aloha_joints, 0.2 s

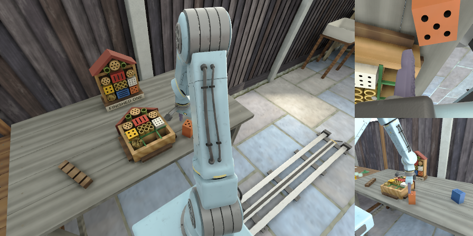R joints 21 31 -1 121 -8 33 30, 457 -163 113, 0 -1 -100, -88 -48 0, 65. Torso joints 529. Base. Camera 7 143 716, 57 -35 -74, -53 -85 0
[0.371, 0.532, -0.019, 2.108, -0.141, 0.575, 0.531, 0.90, 0.529, 0.000, 0.000, 0.000]

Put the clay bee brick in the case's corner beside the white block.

[0.396, 0.556, -0.010, 2.096, -0.127, 0.560, 0.518, 0.90, 0.529, 0.000, 0.000, 0.000]
